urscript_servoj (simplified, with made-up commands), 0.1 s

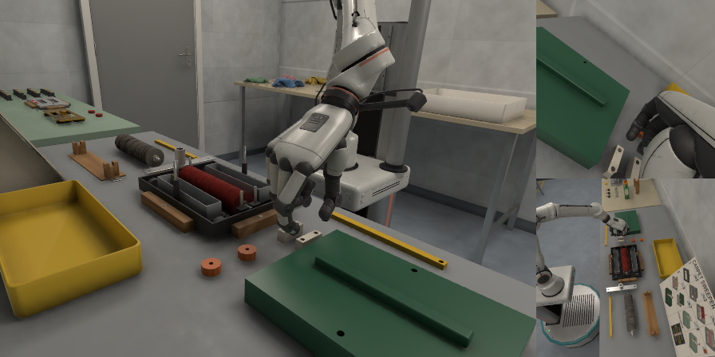R joints -39 15 102 -49 44 53, 592 349 865, 0 1 -100, 100 0 0, 35, tips 21 27 162, 22 105 164, 9 62 106, -14 57 94, -30 55 85. Torso joints 361. Camera 1016 686 1145, -65 -67 -35, -73 68 4
servoj([-0.6848, 0.2684, 1.7864, -0.8602, 0.7694, 0.9285])
rq_move(189)
set_thumb([0.021, 0.027, 0.162])
set_index([0.022, 0.105, 0.164])
set_middle([0.009, 0.062, 0.106])
set_ring([-0.014, 0.057, 0.094])
set_little([-0.030, 0.055, 0.085])
set_torso([0.361])

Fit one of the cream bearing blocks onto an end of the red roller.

servoj([-0.6869, 0.2673, 1.7883, -0.8671, 0.7683, 0.9324])
set_index([0.021, 0.106, 0.164])
set_middle([0.009, 0.062, 0.105])
set_ring([-0.015, 0.057, 0.094])
